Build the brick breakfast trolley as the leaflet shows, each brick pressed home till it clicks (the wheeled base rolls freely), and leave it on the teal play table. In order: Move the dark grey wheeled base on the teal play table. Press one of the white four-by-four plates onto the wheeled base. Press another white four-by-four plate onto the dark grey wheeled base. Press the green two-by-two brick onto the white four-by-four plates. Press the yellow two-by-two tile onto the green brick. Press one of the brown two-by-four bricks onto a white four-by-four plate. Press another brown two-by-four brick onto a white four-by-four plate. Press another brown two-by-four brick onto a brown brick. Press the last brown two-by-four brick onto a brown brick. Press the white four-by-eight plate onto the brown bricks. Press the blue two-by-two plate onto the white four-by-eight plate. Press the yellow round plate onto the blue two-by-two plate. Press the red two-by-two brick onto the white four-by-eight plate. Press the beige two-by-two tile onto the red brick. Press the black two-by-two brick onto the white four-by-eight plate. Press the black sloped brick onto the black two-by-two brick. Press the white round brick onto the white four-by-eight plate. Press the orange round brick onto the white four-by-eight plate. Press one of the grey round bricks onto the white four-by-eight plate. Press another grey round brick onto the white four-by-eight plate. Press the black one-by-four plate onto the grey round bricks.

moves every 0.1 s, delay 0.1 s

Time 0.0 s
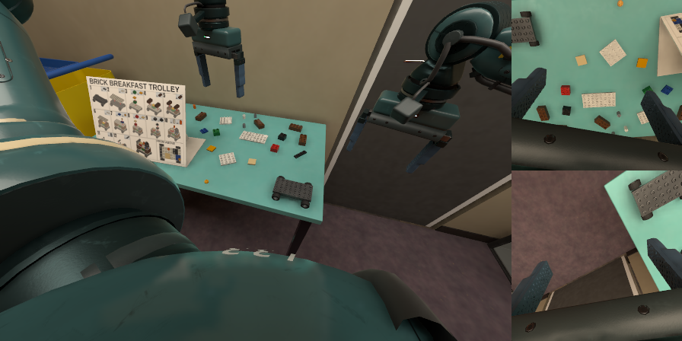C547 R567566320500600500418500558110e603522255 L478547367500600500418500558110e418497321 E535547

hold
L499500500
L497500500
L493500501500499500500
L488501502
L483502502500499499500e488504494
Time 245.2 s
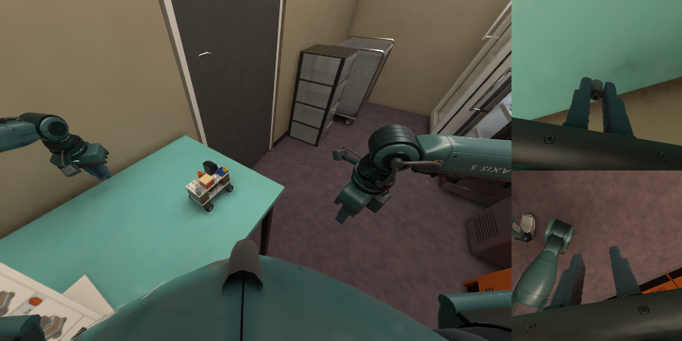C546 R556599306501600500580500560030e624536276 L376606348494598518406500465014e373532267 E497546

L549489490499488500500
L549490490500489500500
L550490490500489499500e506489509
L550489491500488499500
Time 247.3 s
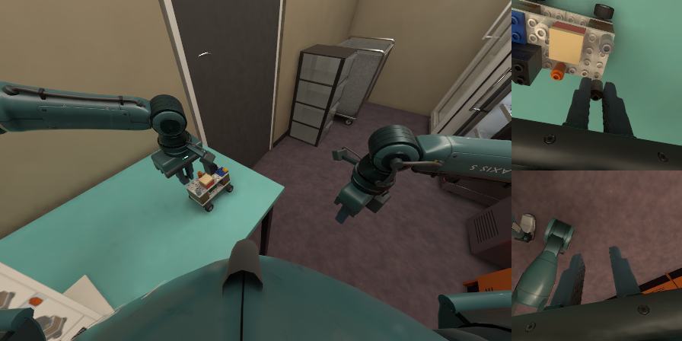C546 R556599306501600500580499560030e624537276 L448595334485598511441500419014e395520291 E497546

L498508501
L499508501
L500508500
L500506500
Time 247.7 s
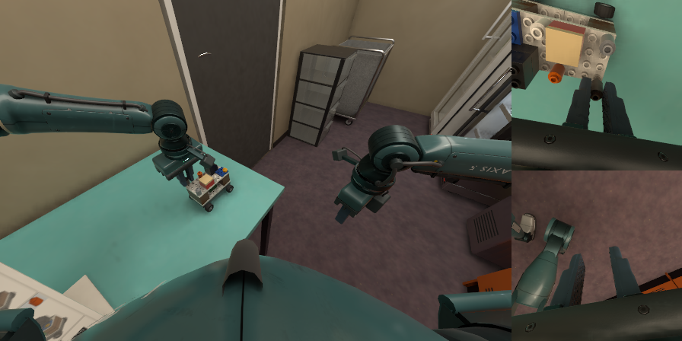C546 R556599306501600500580499560030e624537276 L448598334485598511441500419014e395521292 E497546

hold
hold
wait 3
L500502500
L500503500
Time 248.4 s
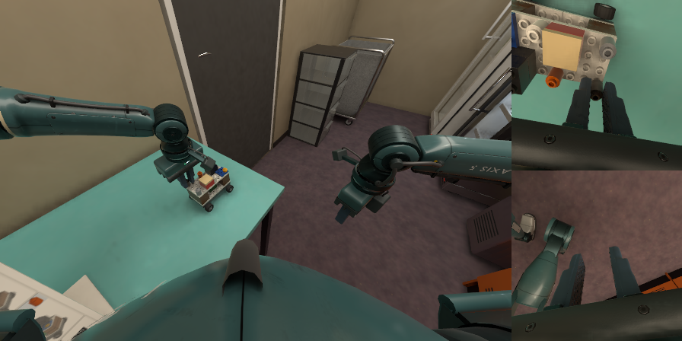C546 R556599306501600500580500560030e624537276 L448599334485598511441500419014e395522292 E497546

L500503500
L500502500
hold
L500503499
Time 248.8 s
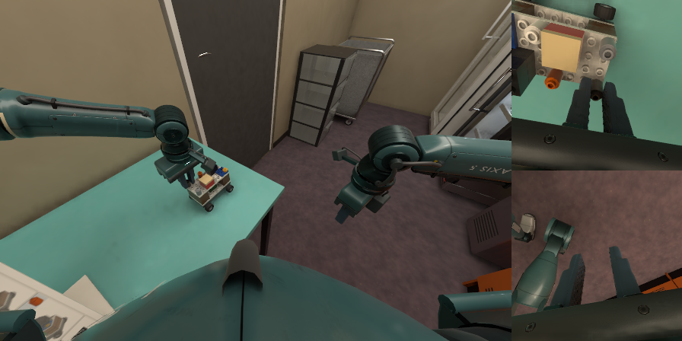C546 R556599306501600500580499560030e624537276 L448600334485598511441500419014e395522292 E497546

hold
hold
L500502499
L500501499
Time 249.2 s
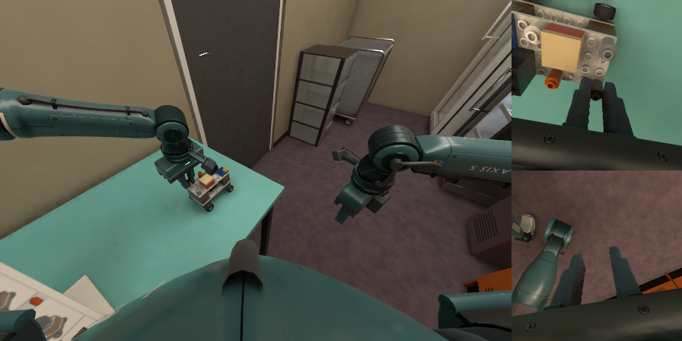C546 R556600306501600500580499560030e624537276 L448600334485598511441500419014e395522292 E497546

L500498499
L500496500
hold
hold
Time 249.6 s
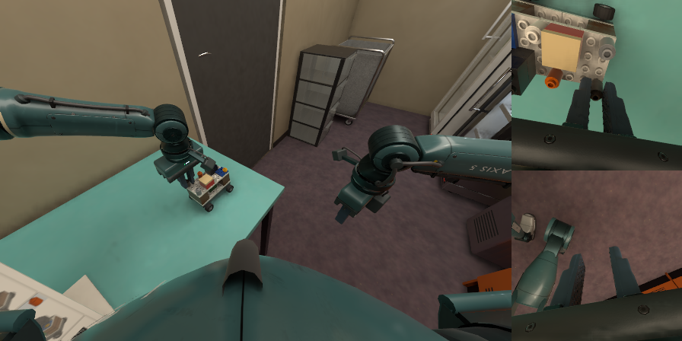C546 R556599306501600500580500560030e624537276 L448599334485598511441500419014e395522292 E497546

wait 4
L500501499
hold
hold
hold
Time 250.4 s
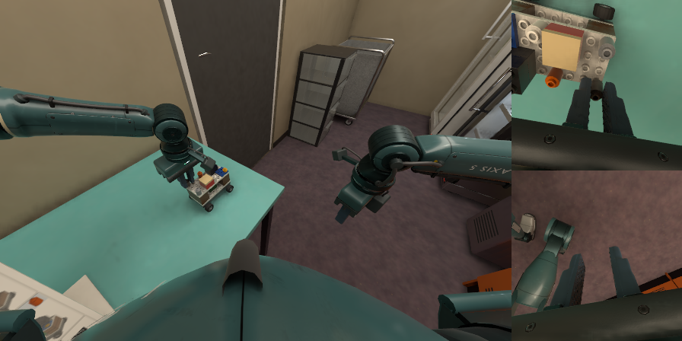C546 R556599306501600500580499560030e624537276 L448599334485598511441500419014e395522292 E497546

hold
hold
L500502500
L500503500
L500504500
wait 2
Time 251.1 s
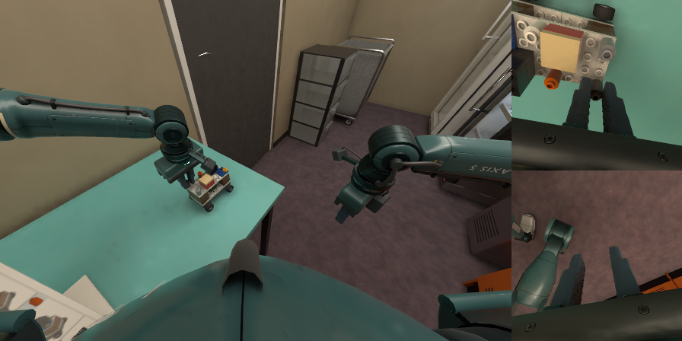C546 R556599306501600500580499560030e624537276 L448600334485598511441500419014e395522292 E497546

L500505500
L500507500
hold
L499507498
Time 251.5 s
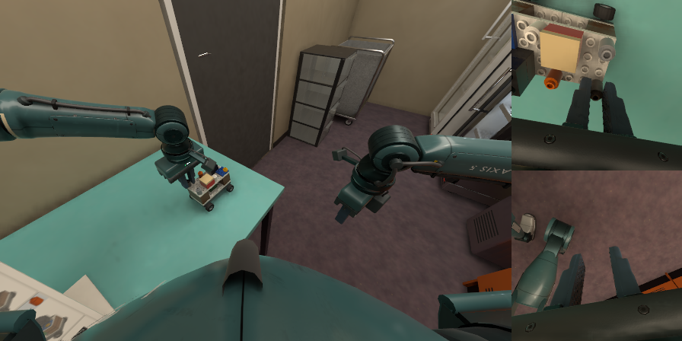C546 R556600306500600500580499560030e624537276 L448600335485598512441501419014e395522292 E497546

hold
hold
hold
L499504498
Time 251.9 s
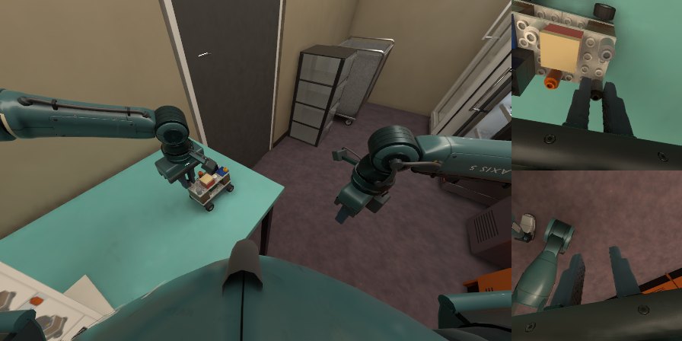C546 R556600306500600500580499560030e624537276 L448600335485598512441501419014e395522292 E497546

L499501498
L500499499
L500496500
hold
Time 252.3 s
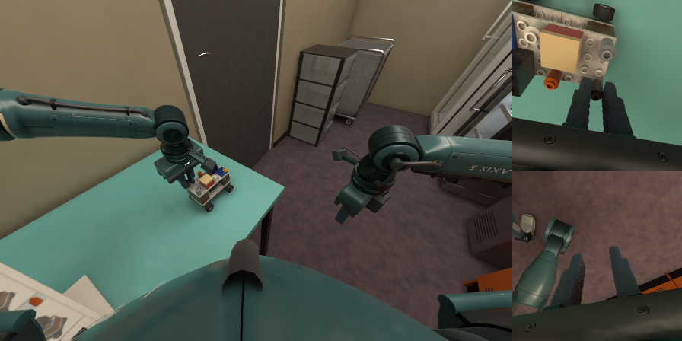C546 R556599306501600500580500560030e624537276 L448600334485598511441500419014e395522292 E497546

hold
hold
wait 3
L501501500
hold
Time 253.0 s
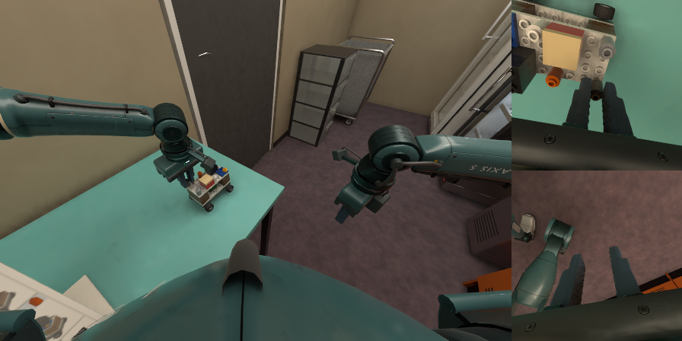C546 R556599306501600500580499560030e624537276 L448599334485598511441500419014e395522292 E497546

hold
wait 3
L500502500
L500504500
L500504500
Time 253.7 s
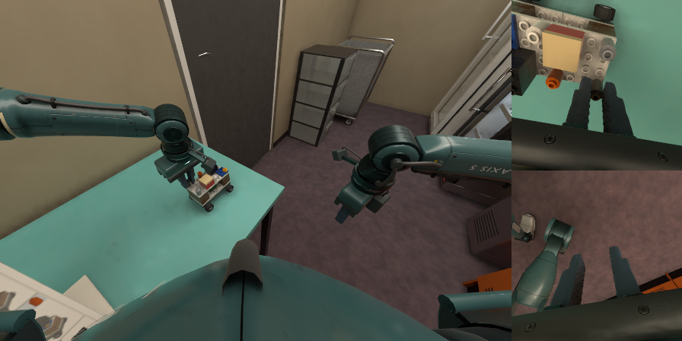C546 R556599306501600500580500560030e624537276 L448600334485598511441500419014e395522292 E497546

hold
L500502500
hold
hold
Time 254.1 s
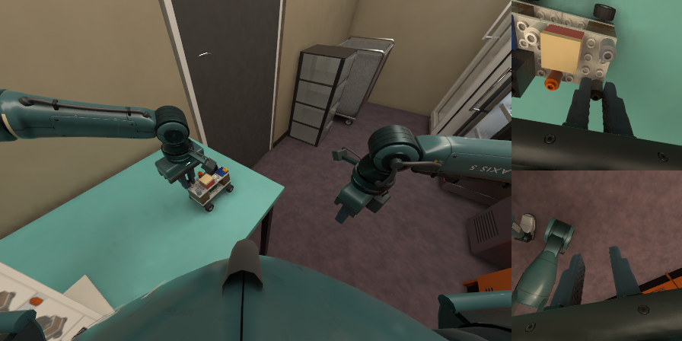C546 R556599306501600500580499560030e624537276 L448600334485598511441500419014e395523292 E497546

hold
L500504499
L500505499
L500505499
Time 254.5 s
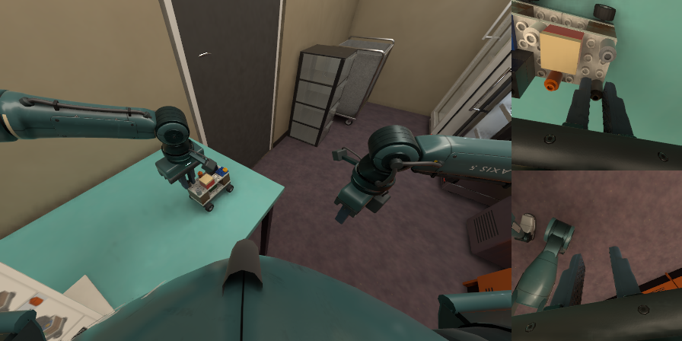C546 R556599306501600500580499560030e624537276 L448601334485598511441500419014e395523292 E497546

hold
hold
L500501499
L500500499499500500510
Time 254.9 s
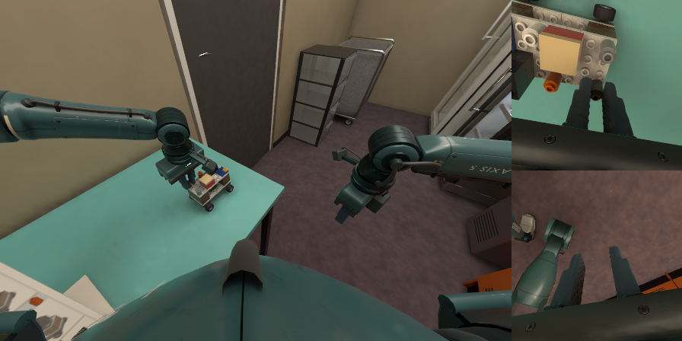C546 R556600306501600500580499560030e624537276 L448601334485598511441500419014e395523292 E497546

L500499500500500500505
hold
L500500500
hold
hold
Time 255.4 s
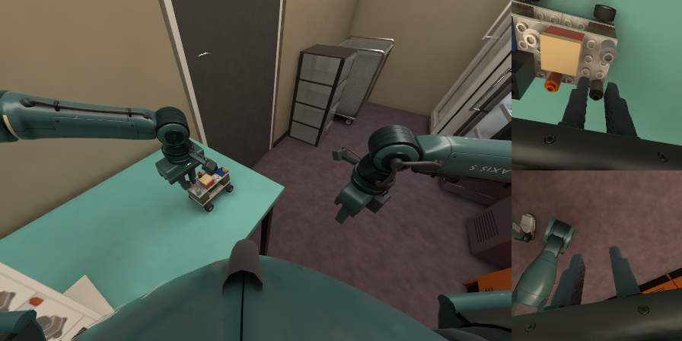C546 R556599306501600500580499560030e624537276 L448601334485598511441500419019e395523292 E497546

hold
L500479500e500487496
L500461501500502500500
L501462501500509499500
L500477500499515499511
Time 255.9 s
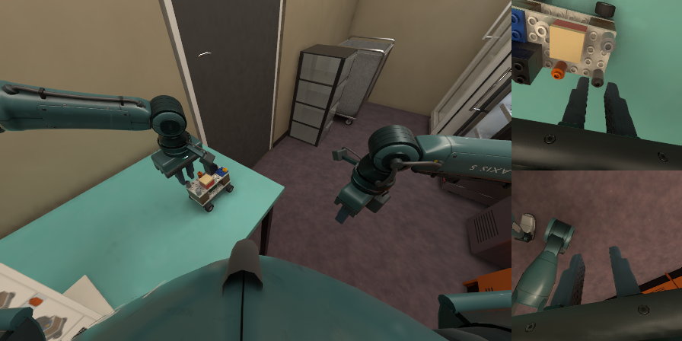C546 R556599306501600500580500560030e624537276 L448593334485598512440500420019e395518290 E497546

L500484501499518500500
L501485501499519500500
L501485501499519499500
L501485501499519499500
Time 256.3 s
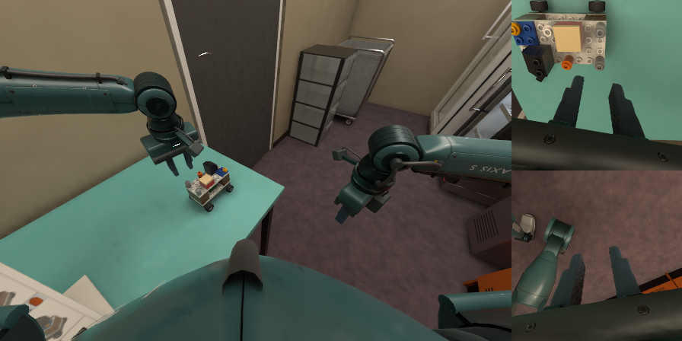C546 R556599306501600500580500560030e624537276 L448583334490599514420500440030e391516287 E497546

L501485501499519500500e497494495
L501485503499519500500
L501486506499519500500
L501487508499518499500
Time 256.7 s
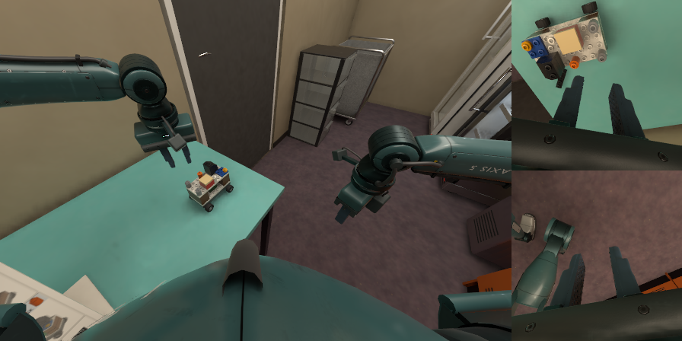C546 R556600306501600500580500560030e624537276 L449577335494599514407500464030e390515285 E497546

L502489510500518499500
L501492512499519500500
L502495514499519500500
L502496515499519500500
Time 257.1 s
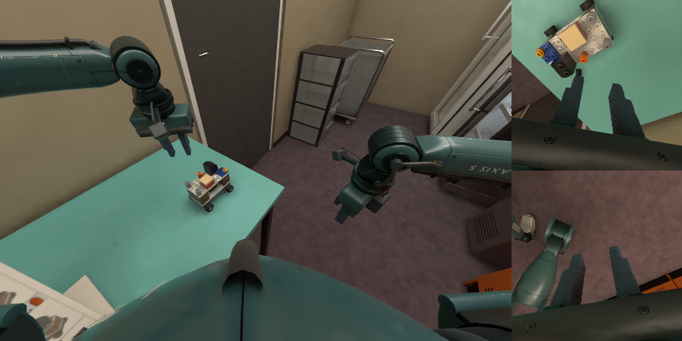C546 R556600306501600500580499560030e624537276 L449573340499599514400500491030e391516286 E497546

L502498514500519500500e506502506
L502499515500519500500e506500505
L502500515499519500500
L502500515499519500500
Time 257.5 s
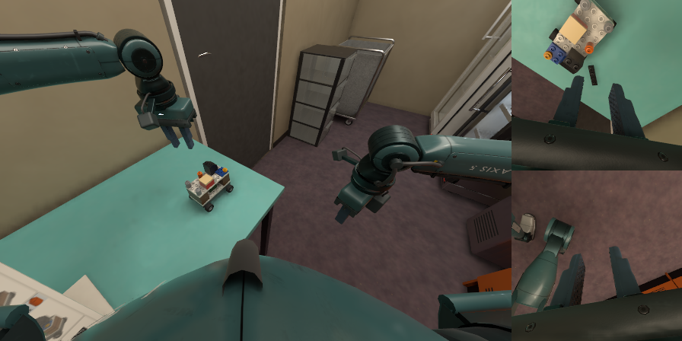C546 R556599306501600500580499560030e624537276 L450572346503599513402500519030e394516289 E497546

L502500515499519500500
L501501515500519501500
L501501515500519501500
L501500515500519501500
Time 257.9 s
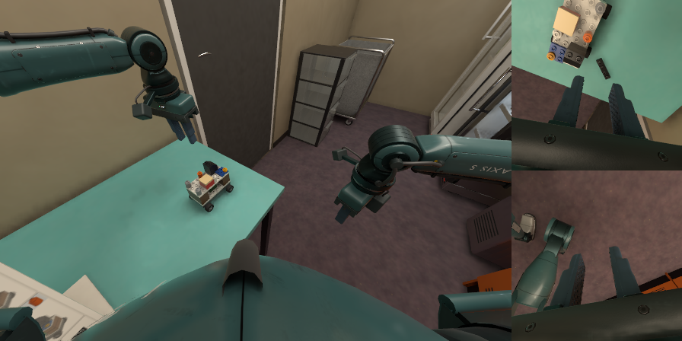C546 R556599306501600500580499560030e624537276 L451572352505599510411500546030e397519293 E497546

L502500515500519500500
L502500515499519500500
L501500515499519501500
L501500515500518501500e513500508
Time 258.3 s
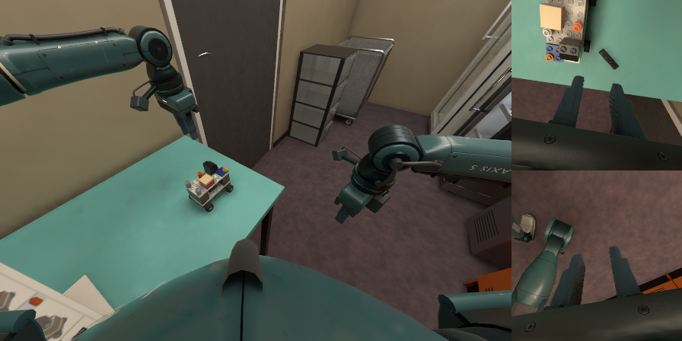C546 R556599306501600500580499560030e624537276 L451572359507599507428501569030e402521297 E497546

L501501515500518501500
L501500515500519501500
L501502515500519501500
L501503514500519501500
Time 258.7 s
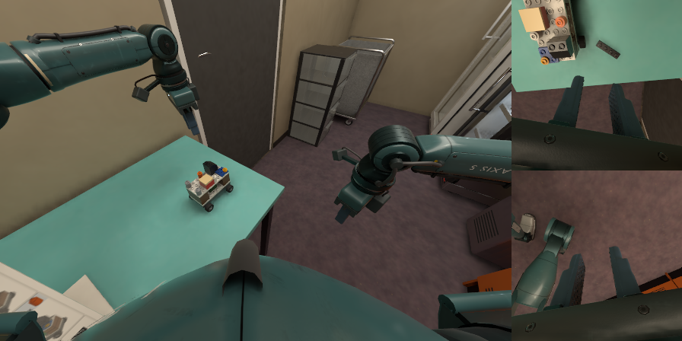C546 R556599306501600500580499560030e624537276 L452572365508600504449500586030e408522300 E497546

L501506513500519501500
L501508513500519501500
L501511511500519501500
L501512508500519501500
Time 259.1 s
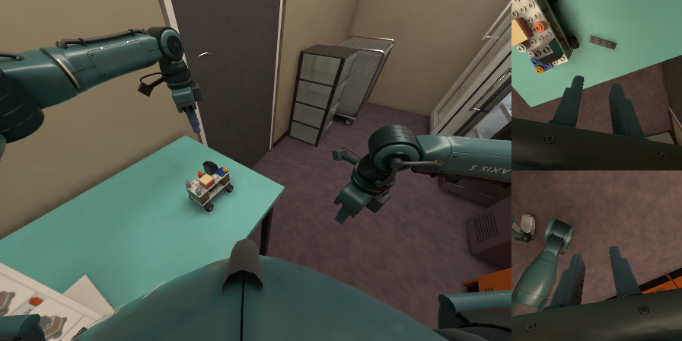C546 R556599306501600500580499560030e624537276 L452574370507600502472500596030e413524303 E497546

L500514505500519501500
L500514504501519501500e505506503
L500515502501519500500e503505503
L500515500500518501500e502506501
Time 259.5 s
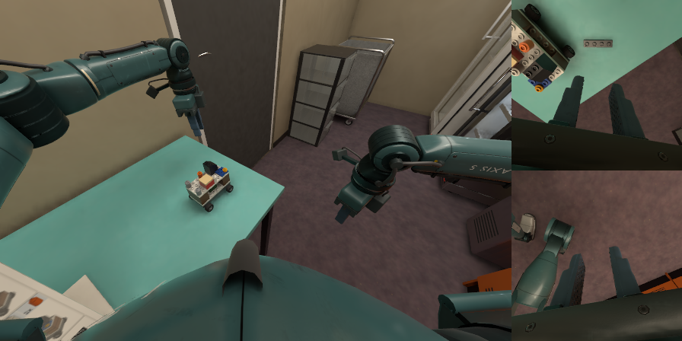C546 R556599306501600500580499560030e624537276 L453581373506600500503500600030e418528305 E497546

L499516500500518501500e502506501
L500515500500519501500e502508501
L500515500500519501500e502509501
L500516500501519501500e501509502
